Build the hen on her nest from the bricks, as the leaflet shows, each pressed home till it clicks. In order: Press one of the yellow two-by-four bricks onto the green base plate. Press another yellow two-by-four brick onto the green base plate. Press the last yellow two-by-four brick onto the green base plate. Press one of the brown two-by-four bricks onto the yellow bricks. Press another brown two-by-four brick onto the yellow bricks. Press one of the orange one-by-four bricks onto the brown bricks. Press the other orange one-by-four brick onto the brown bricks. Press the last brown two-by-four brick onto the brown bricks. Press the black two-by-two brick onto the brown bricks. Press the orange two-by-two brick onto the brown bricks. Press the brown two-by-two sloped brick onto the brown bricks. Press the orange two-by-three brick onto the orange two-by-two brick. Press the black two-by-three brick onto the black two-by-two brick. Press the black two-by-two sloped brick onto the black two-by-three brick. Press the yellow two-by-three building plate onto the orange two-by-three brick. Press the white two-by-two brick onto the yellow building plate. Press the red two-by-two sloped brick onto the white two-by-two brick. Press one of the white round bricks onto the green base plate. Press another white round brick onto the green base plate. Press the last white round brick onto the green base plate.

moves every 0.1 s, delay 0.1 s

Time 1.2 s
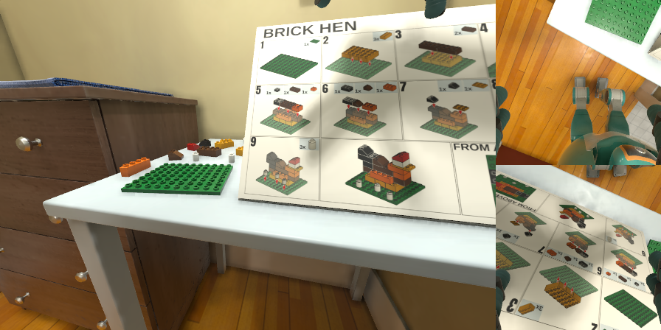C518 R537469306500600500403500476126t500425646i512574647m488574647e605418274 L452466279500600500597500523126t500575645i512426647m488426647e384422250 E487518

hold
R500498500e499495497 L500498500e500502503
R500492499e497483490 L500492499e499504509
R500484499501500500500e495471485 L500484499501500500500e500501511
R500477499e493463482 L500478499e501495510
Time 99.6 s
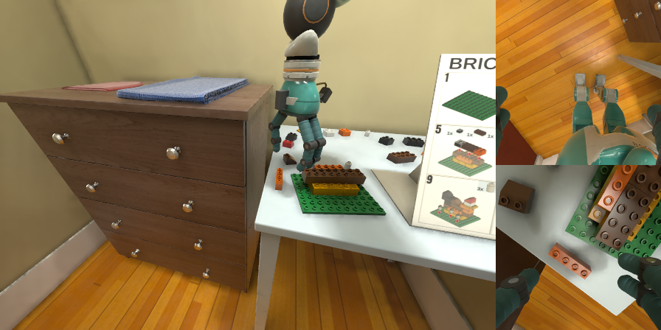C532 R520543328501600499543498410074t500454645i512545647m488545646e570429322 L433467243500600500570500572126t500575645i512426647m488426647e394438187 E454532

R492506504501543500500e491504504
R493506504500536500500
R494507503500528500500
R496508502501516500500
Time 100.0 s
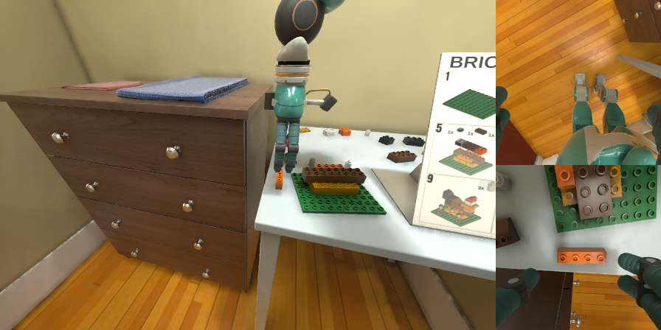C532 R516545330500600499479500402074t500454645i512545647m488545646e564430324 L433466243500600500570500572126t500575645i512426647m488426647e393438187 E454532

R498511500500507500500
R499507500
hold
R500500500
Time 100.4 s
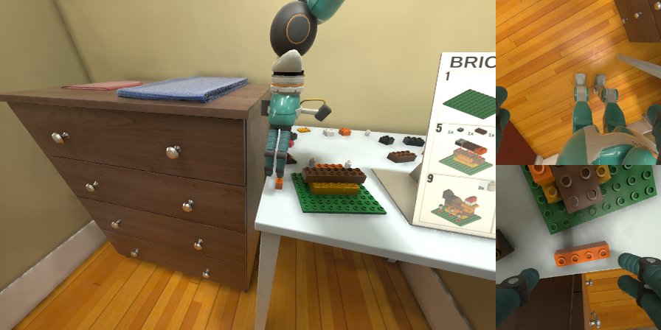C532 R516549330500600500468500405074t500454645i512545647m488545646e561431324 L433466243500600500570500572126t500575645i512426647m488426647e393438187 E454532

hold
R500502500
R499508499501500500500e499507503
R498516499e497514506
R499519499e491512505
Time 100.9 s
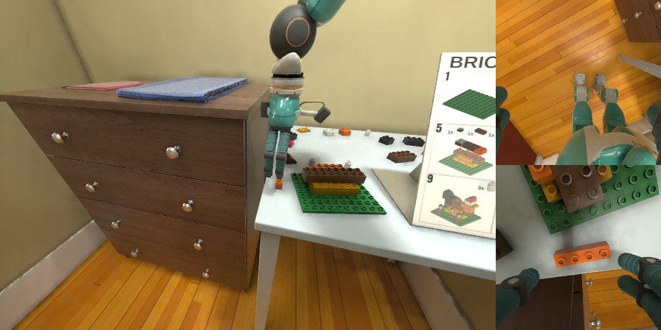C532 R515550330500600500469500405074t500454645i512545647m488545646e560432325 L433466243500600500570500572126t500575645i512426647m488426647e393438187 E454532

R499517500
R499509500
hold
hold
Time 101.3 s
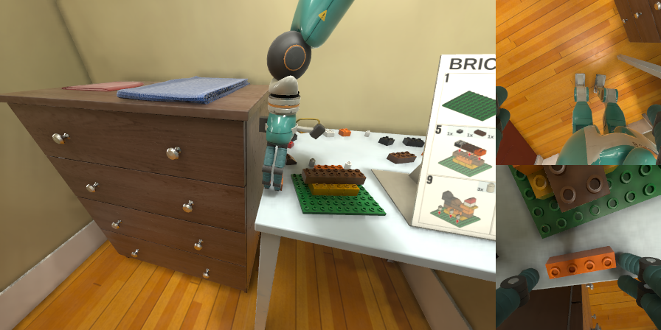C532 R515557330500600500468500405074t500454645i512545647m488545646e556437326 L433467243500600500570500572126t500575645i512426647m488426647e394438187 E454532

Rt500505500i500496500m500495500
Rt500512500i500488500m500488500
Rt500512500i500488500m500488500
Rt500512500i500488500m500488500
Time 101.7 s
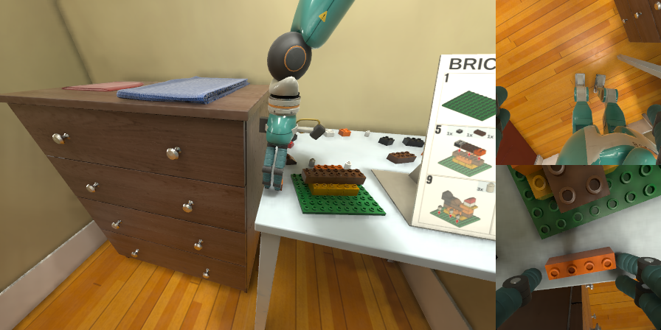C532 R515557330500600500468500405065t500459645i512541647m488541646e556437326 L433467243500600500570500572126t500575645i512426647m488426647e394438187 E454532

Rt500500501i500499500
Rt500511498i500490498m500494499
Rt500524494i500480496m500487497
Rt500533488i500472493m500481494
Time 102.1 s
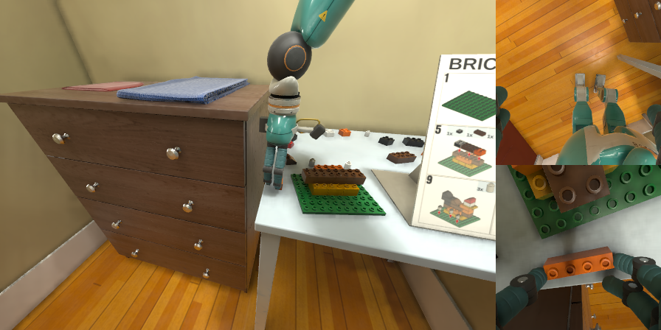C532 R515557330500600500468500405053t500464646i512539647m488529646e556436326 L433467243500600500570500572126t500575645i512426647m488426647e394438187 E454532

Rt500530490i500470493
Rt500530489i500462491m500487496
Rt500527491i500459490m500494499
hold
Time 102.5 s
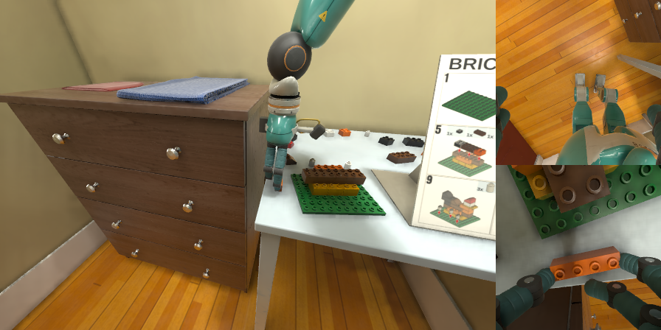C532 R515557330500600500469500405040t500471644i512544647m488511641e556436326 L433467243500600500570500572126t500575645i512426647m488426647e394438187 E454532

Ri500458489
R500499500
R500492500
R499483496
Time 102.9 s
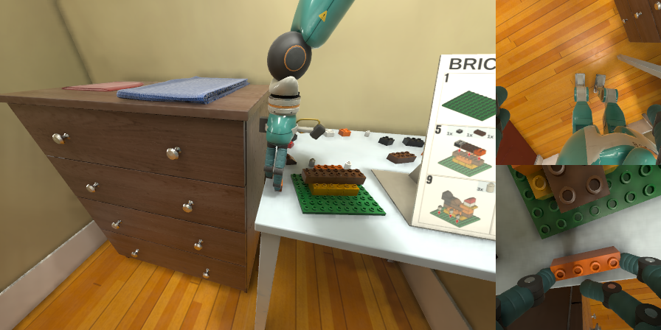C532 R515557330500600500468500405038t500471644i512544647m488508641e557436326 L433467243500600500570500572126t500575645i512426647m488426647e394438187 E454532

R496478485
R493478472e510491496
R490486465e504496499
R490494464
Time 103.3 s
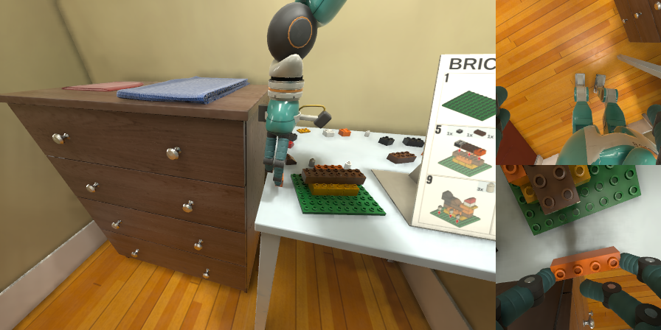C532 R513548322500600501468501405038t500471644i512544647m488508641e561432324 L433467243500600500570500572126t500575645i512426647m488426647e393438187 E454532

R492499471
R494499481e493500500
R498500490
hold
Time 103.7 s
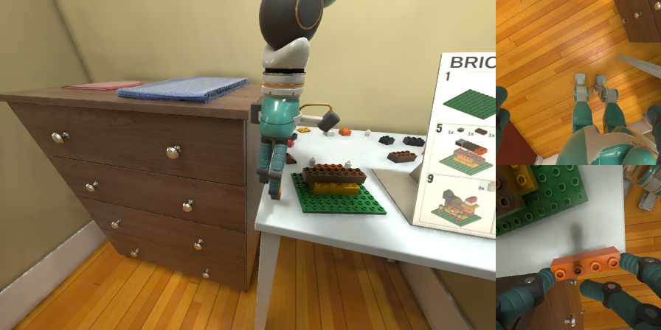C532 R510547311500600501468501405038t500471644i512544647m488508641e557432324 L433466243500600500570500572126t500575645i512426647m488426647e394438187 E454532

hold
hold
hold
R500500500
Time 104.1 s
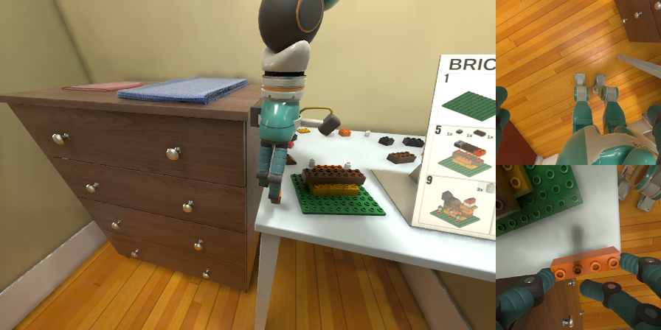C532 R510547310500600500468501405038t500471644i512544647m488508641e557432324 L433467243500600500570500572126t500575645i512426647m488426647e394438187 E454532

B500502500
B502508500
B505517500
B507524500
R497500499500500500500 B507528500
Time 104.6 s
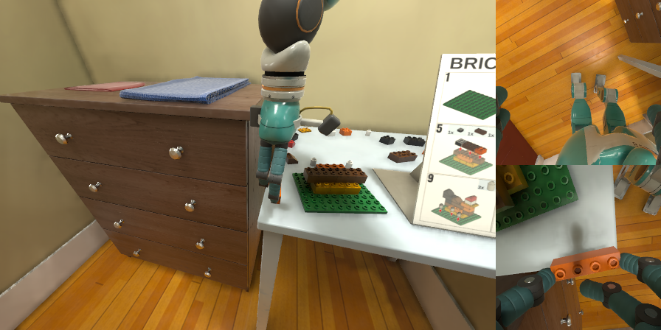C532 R510548310500600500469500405038t500471644i512544647m488508641e556432324 L433467243499600500570500572126t500575645i512426647m488426647e393438187 E454532

B507528500
R501500500 B506525500
B505518500
B502509500
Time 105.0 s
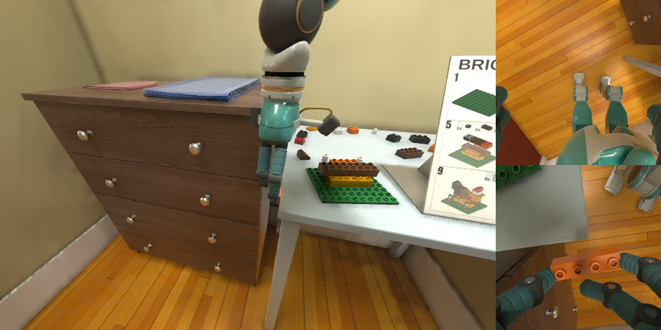C532 R510547311500600500468500405038t500471644i512544647m488508641e556432324 L433467243500600500570500572126t500575645i512426647m488426647e393438187 E454532

hold
hold
hold
hold
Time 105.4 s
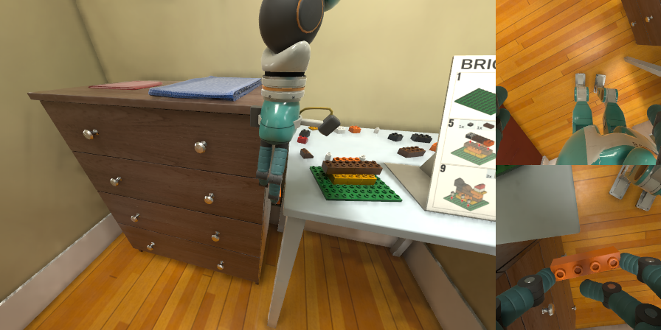C532 R510548310500600500468500405038t500471644i512544647m488508641e557432324 L433467243500600500570500572126t500575645i512426647m488426647e393438187 E454532

hold
hold
hold
hold
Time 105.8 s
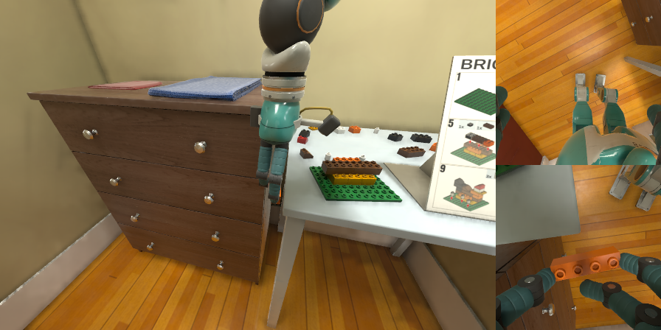C532 R510547311500600500468500405038t500471644i512544647m488508641e557432324 L433467243500600500570500572126t500575645i512426647m488426647e394438187 E454532

hold
R500492500
R500484500
R500482500
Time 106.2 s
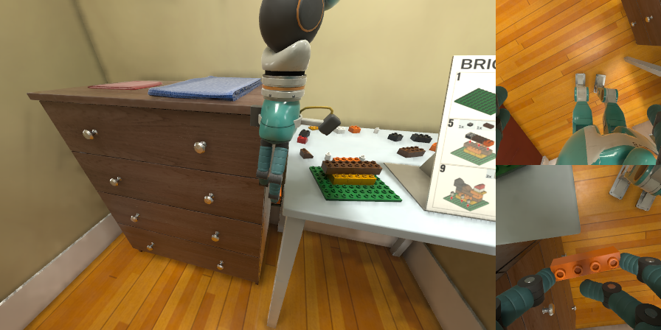C532 R510546311500600500468500405038t500471644i512544647m488508641e558432324 L433467243500600500570500572126t500575645i512426647m488426647e394438187 E454532

R500485499
R500491499t500525492
hold
hold
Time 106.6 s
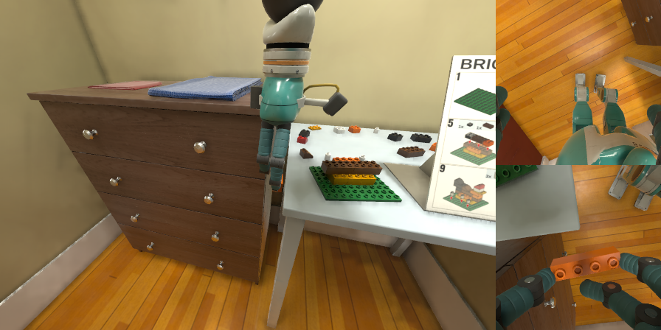C532 R510540310500600500468500405038t500471644i512544647m488508641e562429323 L433467243500600500570500572126t500575645i512426647m488426647e394438187 E454532

R508500503500495500500
R517500506500489500500
R526499508499481500500
R532499509499473500500
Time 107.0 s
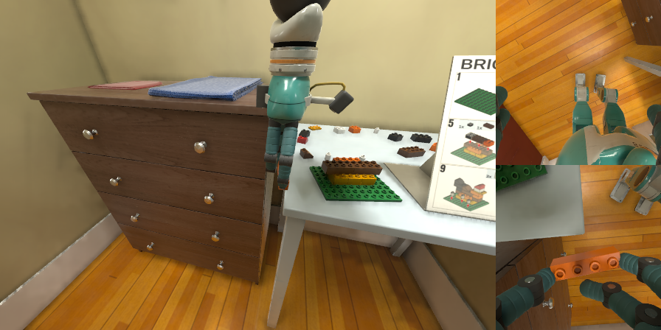C532 R515540312500600500479500402038t500471644i512544647m488508641e571430323 L433467243500600500570500572126t500575645i512426647m488426647e394438187 E454532

R535498510500467499500
R534498509500463499500
R533499509499461499500
R533499509499460499500
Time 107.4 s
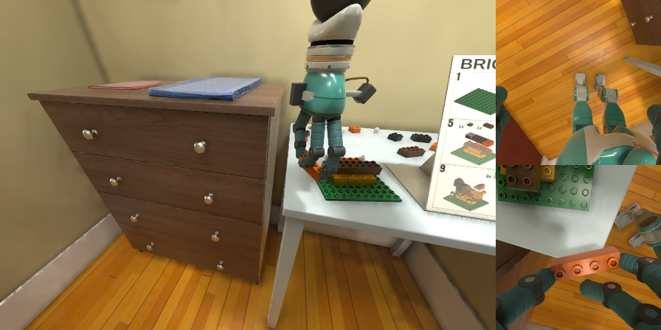C532 R527539316500600500522499402038t500471644i512544647m488508641e587436320 L433467243500600500570500572126t500575645i512426647m488426647e394438187 E454532

R533499509500460499500e552539480
R533499509500460499500
R535499510500461498500
R535499510500462499500
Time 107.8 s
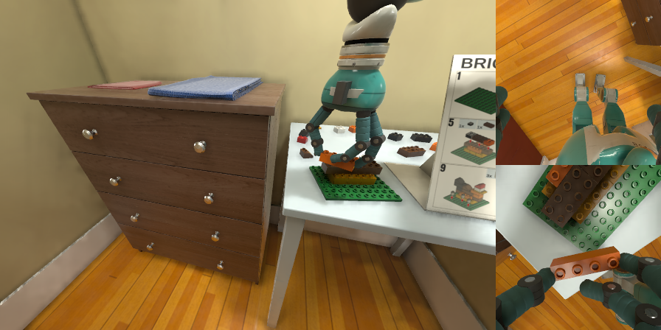C532 R542538320502600499572498431038t500471644i512544647m488508641e609451312 L433467243500600500570500572126t500575645i512426647m488426647e393438187 E454532

R535504510500467499500
R531508508500474499500
R520512506501484499500
R509513503501493500500
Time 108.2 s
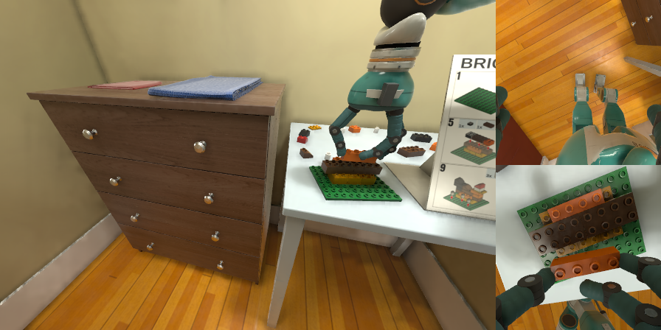C532 R556540324503600500596497472038t500471644i512544647m488508641e623462300 L433466243500600500570500572126t500575645i512426647m488426647e393438187 E454532

R503509501500497500500
hold
hold
hold
